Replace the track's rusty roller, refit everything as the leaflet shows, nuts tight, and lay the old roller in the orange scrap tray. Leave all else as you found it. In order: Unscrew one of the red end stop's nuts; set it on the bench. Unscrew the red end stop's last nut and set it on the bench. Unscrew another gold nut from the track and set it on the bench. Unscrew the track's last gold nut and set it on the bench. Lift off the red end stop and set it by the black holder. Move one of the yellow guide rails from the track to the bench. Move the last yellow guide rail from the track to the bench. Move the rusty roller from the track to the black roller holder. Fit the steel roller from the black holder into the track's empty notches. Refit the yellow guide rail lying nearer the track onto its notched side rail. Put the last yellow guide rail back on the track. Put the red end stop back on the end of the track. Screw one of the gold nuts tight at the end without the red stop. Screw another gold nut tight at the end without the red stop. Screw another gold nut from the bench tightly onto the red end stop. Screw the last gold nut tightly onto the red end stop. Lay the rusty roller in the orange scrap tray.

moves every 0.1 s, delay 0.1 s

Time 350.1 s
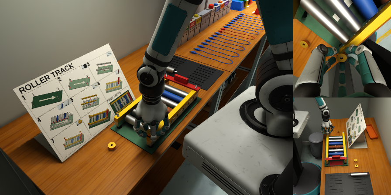C539 R503647383500600500551500414036t500474647i525492647m515521647r485521647l474492647e544492366

R501499500500554500500
R501499500500554500500
R501499500500554500500
R501499500500554500500
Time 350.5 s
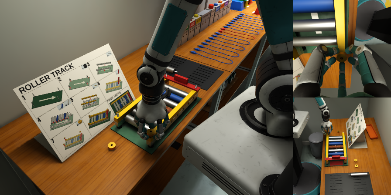C539 R503647383500600500474500403036t500474647i525492647m515521646r485521647l475492647e544492366

R501500500500554500500
R501500500500554500500
R501499500500554500500
R501499500500554500500
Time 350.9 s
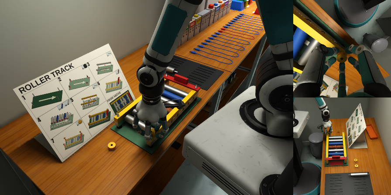C539 R503647383500600500412500452036t500474647i525492647m515521646r485521647l475492647e544492366

R502499500500554500500
R502499500500554500500
R501499500500554500500
R501500500500554500500
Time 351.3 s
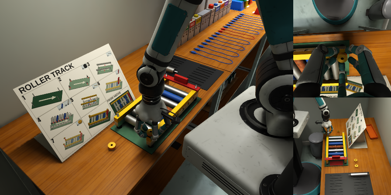C539 R503647383500600500408500539036t500474647i525492647m515521646r485521647l475492647e544492366

R501500500500554500500
R501499500500554500500
R501499500500554501500
R502499500500554501500
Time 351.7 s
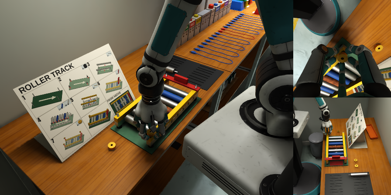C539 R503647383500600500454500589036t500474647i525492647m515521646r485521647l475492647e544493366

R502499500500554500500
R501499500500554500500
R501499500500554500500
R501499500500554500500
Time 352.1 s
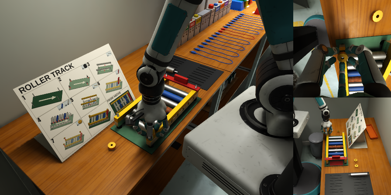C539 R503647383500600500532500595036t500474647i525492647m515521646r485521647l475492647e544492366

R501499500500554500500
R501500500500554500500
R502500500500554500500t500503500i497500500m499498500r502497500l503501500
R502499500500554500500t500505500i495501500m497496500r503496500l506501500
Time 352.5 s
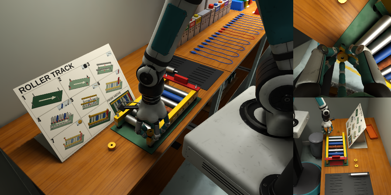C539 R503647383500600500590500543036t500474647i525492647m515521646r485521647l475492647e544493366

R501499500500549500500t500505500r503496500
R501499500501529500500t500506500i495502500m497496500r503495500l506502500
R501499500501510500500t500500499i495502500m497496500r503495500l506502500
Ri499500500m497496500r503495500l501500499
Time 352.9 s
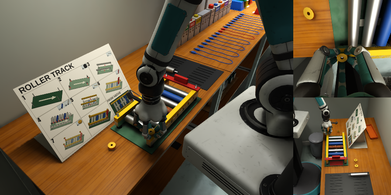C539 R503647383500600500599500488026t500479647i521493647m513517647r488517647l480494648e544492366

R502500500t500503499i497501499m498498499r501498499l504501498
R502500500500495500500t500508498i491503496m495494496r504494496l510502495
R501500500500476500500t500512495i486505492m492490492r508490492l516505492
R501500500500456500500t500513493i483505490m491487491r510488491l518506490
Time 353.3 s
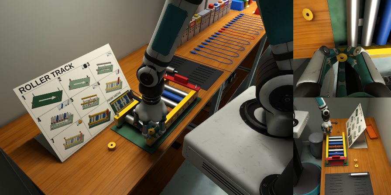C539 R503647383500600500600500495024t500479647i520494647m512516647r488515647l481494647e544492366

R502499500499447500500t500512494
R502499500499446500500l517504491
R502499500500446500500
R502499499500446500500
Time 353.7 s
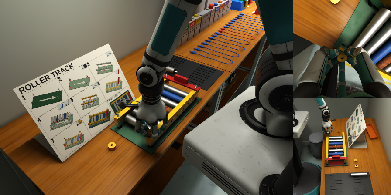C539 R503647383500600500576500565023t500480647i520495647m512516646r489515646l481495647e544493366

R502499499500446500500
R502499499500446500500i483502492
R502499499500446500500
R502499499499446500500
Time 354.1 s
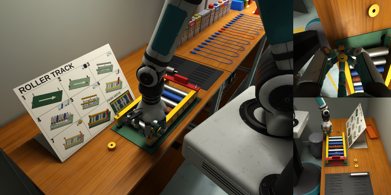C539 R503647383500600500506500600023t500481646i520495647m512516646r489515646l482495647e544492366

R502499499499446500500
R502499499500446500500
R502499499500446500500
R502499499500446500500
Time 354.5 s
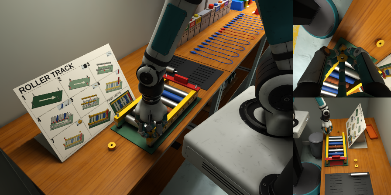C539 R503647383500600500432500574023t500481646i520495647m512516646r489515646l481495647e544492366

R502499499500446500500
R502499499500445500500i483501491r511488491l517503491
R502499499500445500500
R502499499500446500500
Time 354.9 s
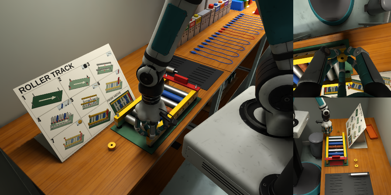C539 R503647383500600500400500502023t500481646i519495647m511516646r489515646l481495647e544492366

R503499499500446500500
R503499499500446500500
R503499499500446500500
R503499499500446500500
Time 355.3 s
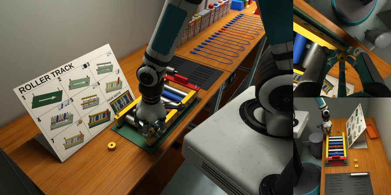C539 R503647383500600500436500423023t500481646i519494647m511516646r489515646l481495647e544492366

R503499499500446499500
R503499499500446499500
R503499499500446500500
R503499500500446500500t500510495i485502492m492489493r510490493l516502492
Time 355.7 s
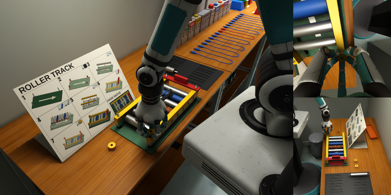C539 R503647383500600500501500400023t500480647i519494647m512516646r489515646l481495647e544492366

R503499500500446500500t500505498i493500497m496495497r505495497l507501497
R502499500499446500500t500499500i501500500m501500500r501500500l500501500
R502499500499458500500r500501500l499500500
R502499500500479500500m501501500r500501500
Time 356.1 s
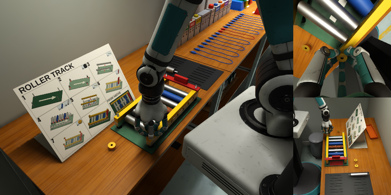C539 R503647383500600500571500429025t500479647i521494647m512517647r488515647l480494648e544492366

Rt500500499i500500499r500501499l500500499
Rt500499499i501499499m501502499r499502499l499500499
Rt500495499i505498499m503504500r497505499l495498499
Rt500495500r497505500l494498499
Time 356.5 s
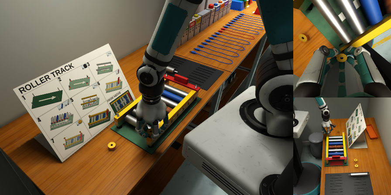C539 R503647383500600500578500437030t500477646i522493646m513518646r487518646l478494647e545492366

R501499500500508500500i503498500l496498499
R501499500500529500500t500499500l499499500
R501499500500546500500t500501500
R501499500500553500500
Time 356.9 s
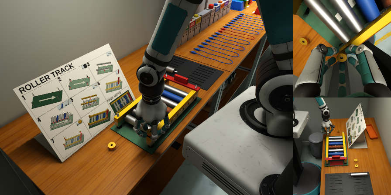C539 R503647383500600500557500418037t500473646i525492646m515521646r484521646l474492646e545492366

R501499500500554500500l501500500
R501500500500554500500
R501500500500554500500
R501499500500554500500
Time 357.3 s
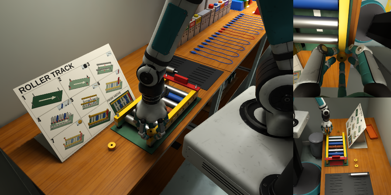C539 R503647383500600500472500404036t500474646i525492646m515521646r484521646l475492646e544492366

R501499500500554500500
R502499500500554500500
R502499500500554500500
R501499500500554500500
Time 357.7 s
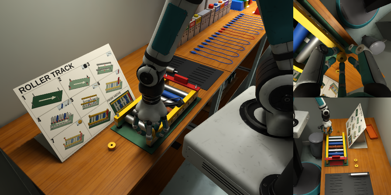C539 R503647383500600500417500445036t500474646i525492646m515521646r484521646l475492646e545492366

R501499500500554500500
R501500500500554500500
R501500500500554500500
R501499500500554500500
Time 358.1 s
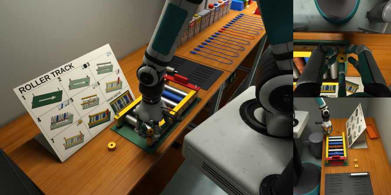C539 R503647383500600500402500521036t500474646i525492646m515521646r484521646l475492646e544492366

R501499500500554500500
R502499500500554500500
R502499500500554500500
R501499500500554500500
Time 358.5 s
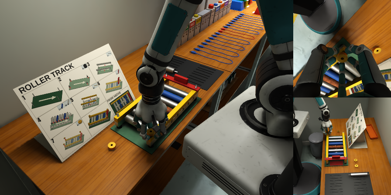C539 R503647383500600500447500585036t500474646i525492646m515521646r484521646l475492646e545492366

R501499500500554500500
R501500500500554500500
R502500500500554501500
R501499500500554501500
